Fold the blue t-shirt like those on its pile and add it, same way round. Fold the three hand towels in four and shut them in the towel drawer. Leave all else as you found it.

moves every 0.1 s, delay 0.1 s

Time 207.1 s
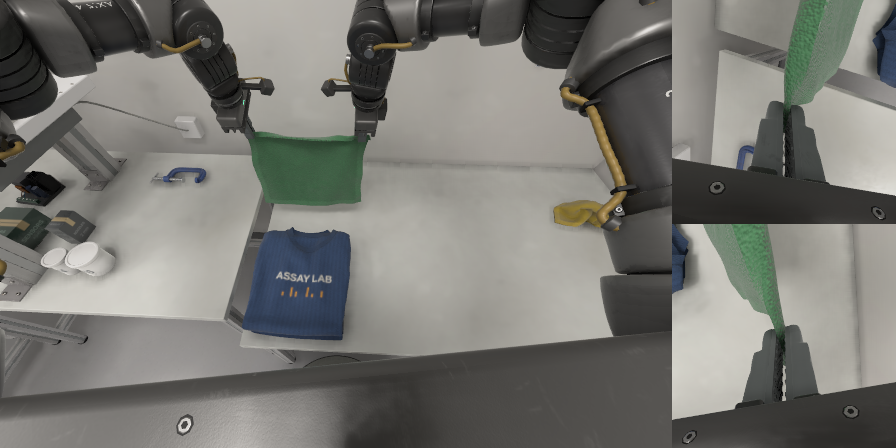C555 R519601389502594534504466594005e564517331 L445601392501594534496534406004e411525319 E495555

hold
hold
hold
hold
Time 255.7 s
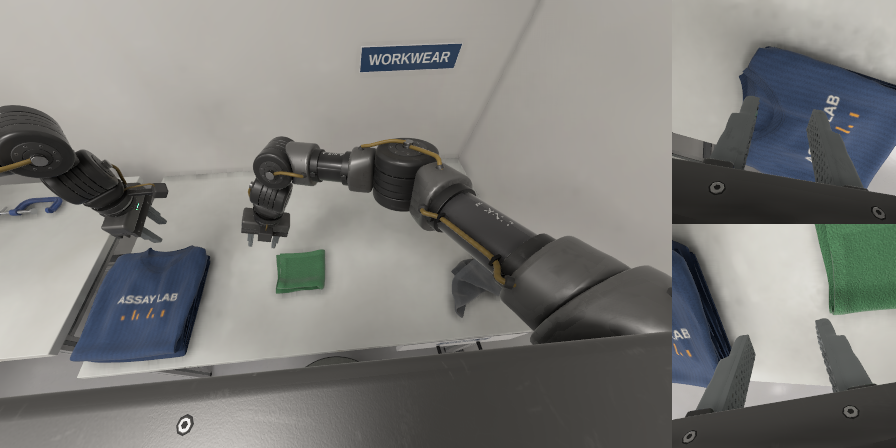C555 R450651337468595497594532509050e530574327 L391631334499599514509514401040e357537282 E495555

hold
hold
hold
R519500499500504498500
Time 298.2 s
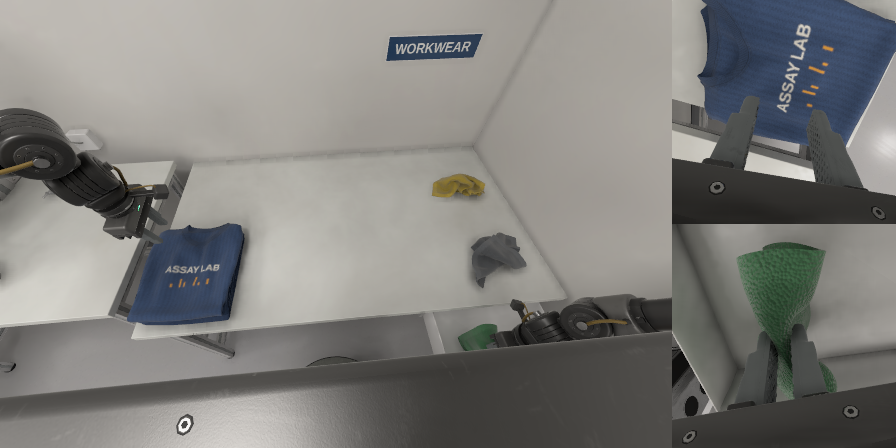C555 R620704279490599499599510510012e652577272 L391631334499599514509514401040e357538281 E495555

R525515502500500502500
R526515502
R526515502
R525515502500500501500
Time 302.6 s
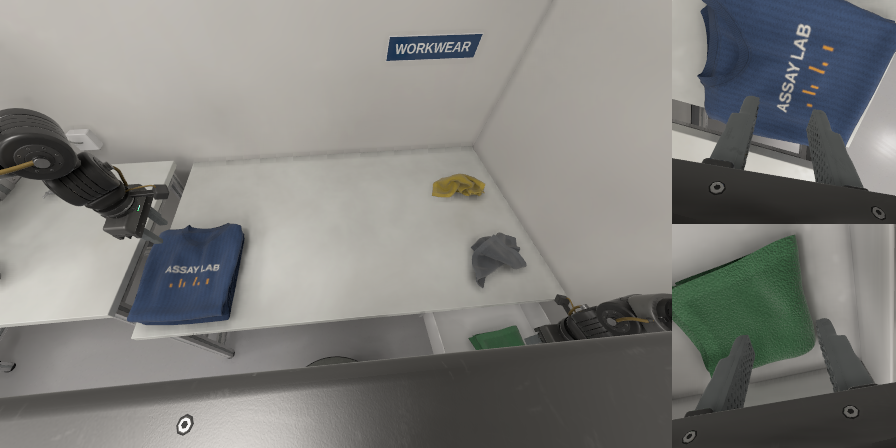C555 R656706284500600500600500504051e654575269 L391631334499599514509514401040e357538281 E495555

R490472511500506500500
R487472513500506500500
R485471514500506500500
R484470515500507500500
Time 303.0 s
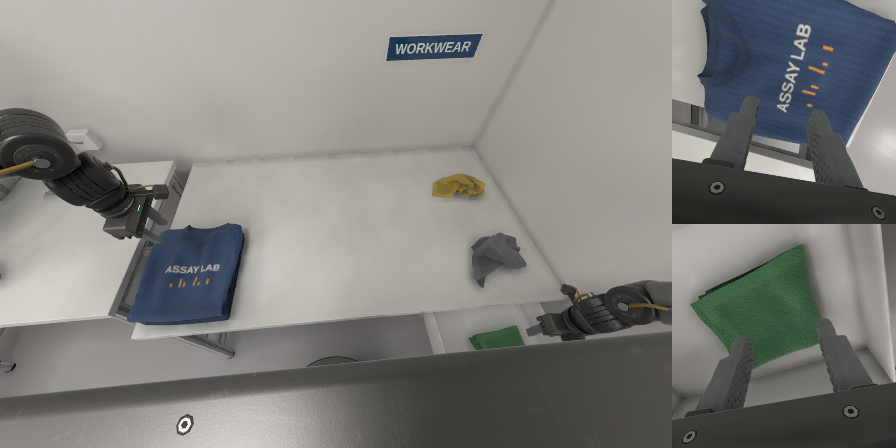C555 R652695289500600500600500496051e656567265 L391631334499599514509514401040e357538281 E495555

R483469516500507500500
R483471516500506501500
R488480511
R495491505499502500500
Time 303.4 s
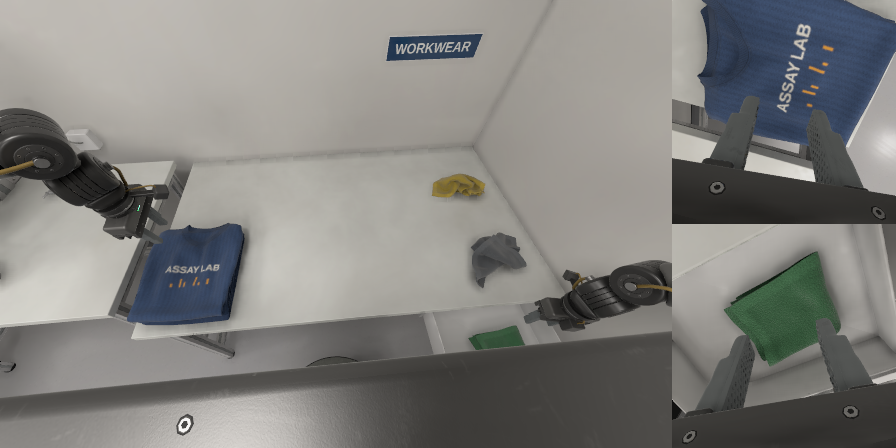C555 R646684294500600501599500489051e658562263 L391631334499599514509514401040e357538281 E495555

hold
hold
hold
hold
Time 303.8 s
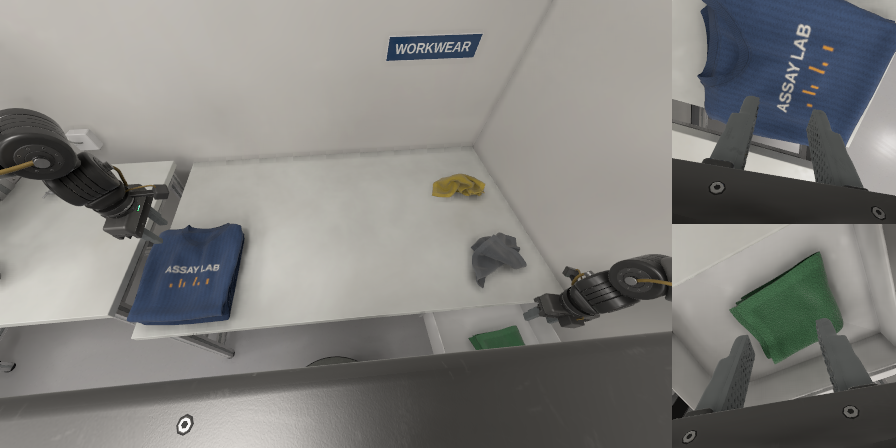C555 R646684295500600500599500488051e658562263 L391631334499599514509514401040e357538281 E495555

R492500512500495500500
R485500524500489500497
R481500533501486500500
R482500532500485500500
R483500530500486500500
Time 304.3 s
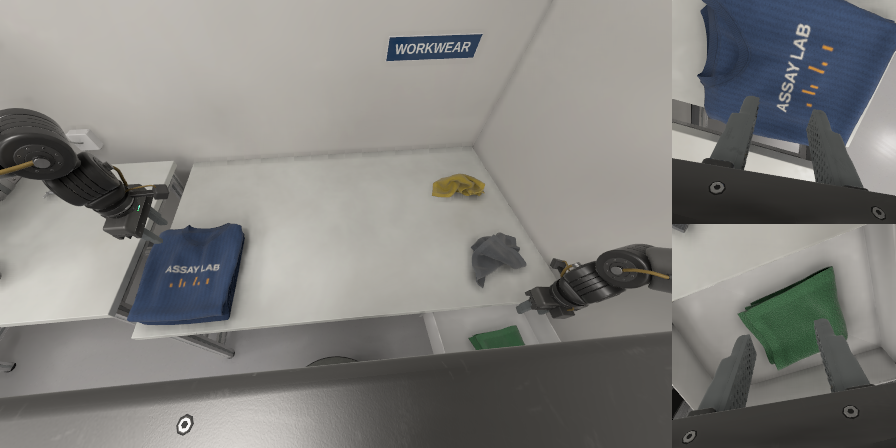C555 R641684303500600500600500501048e655565270 L391631334499599514509514401040e357538281 E495555

R483500528500485500500
R485501526500486500500
R485501524500486500500
R487501522500486500500
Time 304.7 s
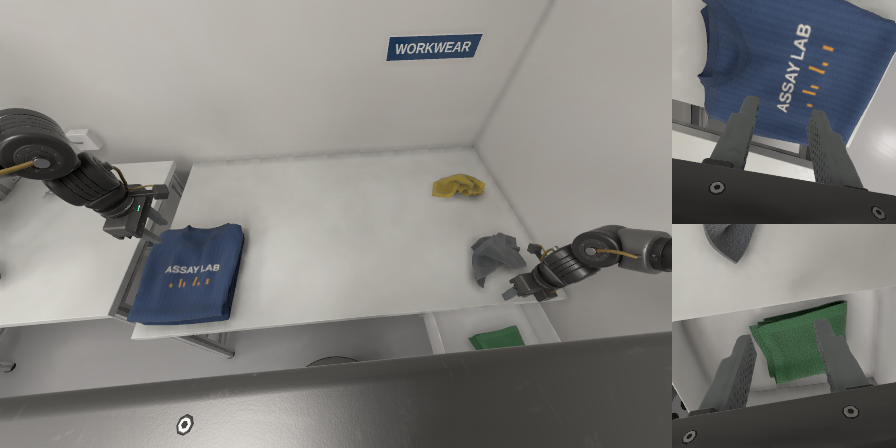C555 R635684314500600500598500520048e652568278 L391631334499599514509514401040e357538281 E495555

R487501520500486500500
R488502517500488500500
R488504516500490500500
R490507514500492500500
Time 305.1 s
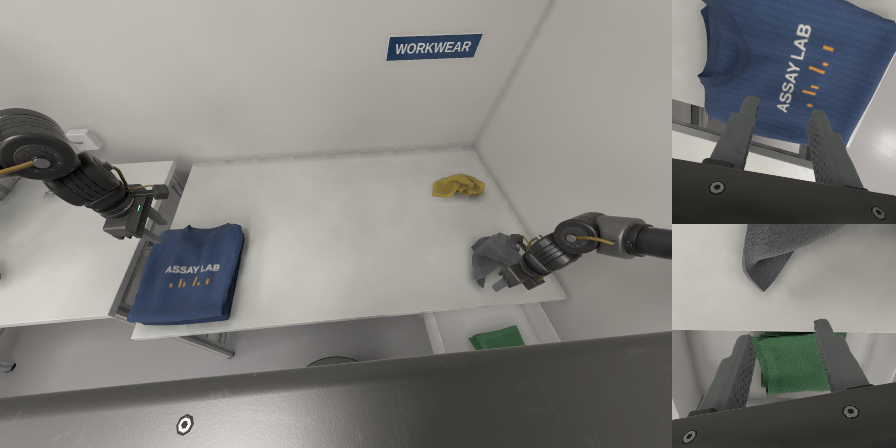C555 R630685321500600500593500536048e649570284 L391631334499599514509514401040e357538281 E495555

R491510514500493500497
R491512511500493500500
R493512509500494500500
R495509505500496500500
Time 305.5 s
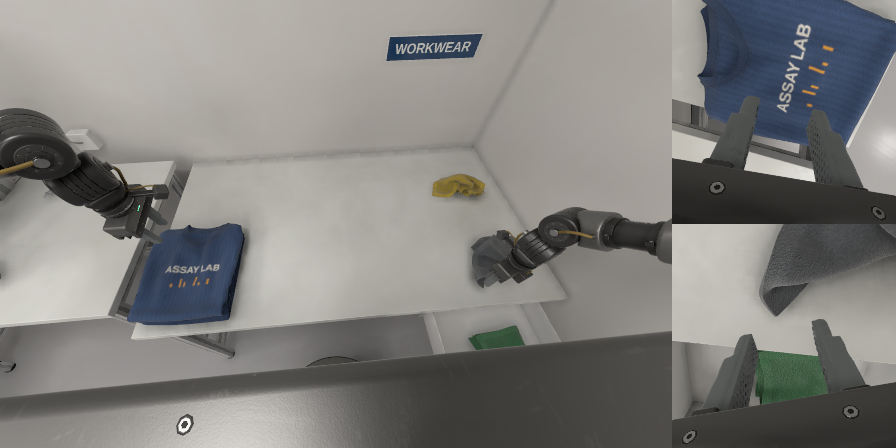C555 R626689326500600500589500545045e645574289 L391631334499599514509514401040e357538281 E495555

R498504502
hold
hold
hold
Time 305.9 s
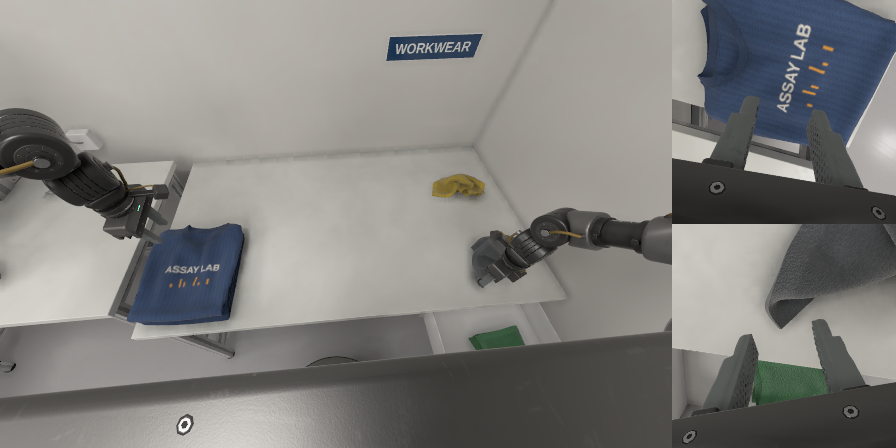C555 R625690327500600500588500547045e644575290 L391631334499599514509514401040e357538281 E495555

hold
R501505501501502500506
R501510501500504500510
R501514501500506500500
R501513501500506500505
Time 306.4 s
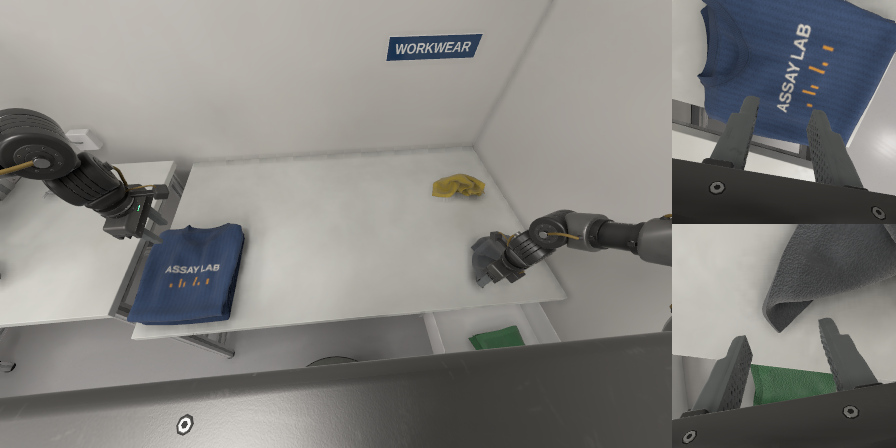C555 R626693327500600500590500543055e643577291 L391631334499599514509514401040e357538281 E495555

R501513501500506500500
R500512501500506500500
R500513500500505500500
R500513500
